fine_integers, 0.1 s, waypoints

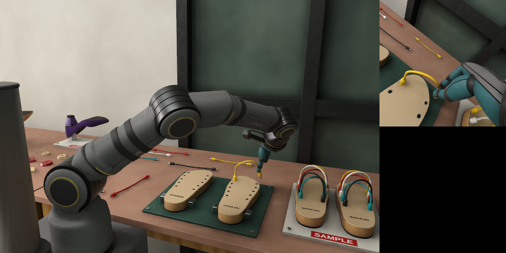R 490 -314 88, 1 25 -97, 100 8 3, 0, tips 14 33 105, 14 43 106, 5 37 56. Base. Camera -409 -466 454, 89 38 -26, 39 -92 -1
48986,-31408,8753,-20077,-21816,-2940,0,1350,3294,10516,1389,4346,10557,527,3661,5650,0,0,0

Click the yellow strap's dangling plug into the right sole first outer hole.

48028,-31088,8563,-20143,-19577,-4604,0,1394,4843,9976,1669,2962,9985,526,3657,5477,-1,24,-1
